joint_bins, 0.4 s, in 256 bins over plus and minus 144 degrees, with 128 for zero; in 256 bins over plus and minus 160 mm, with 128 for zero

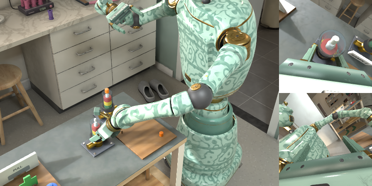R joints 47 44 -14 113 -70 97 -56, 387 -147 364, -33 94 -7, 87 28 -40, 110. L joints 92 37 -105 68 -74 36 -45, 680 182 64, 42 -52 -75, -77 -63 1, 59. Torso joints 259. Camera 940 1280 1141, -30 -73 -61, -92 38 -1

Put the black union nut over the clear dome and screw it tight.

128 128 128 128 128 128 128 255 125 120 135 107 135 154 86 128 128
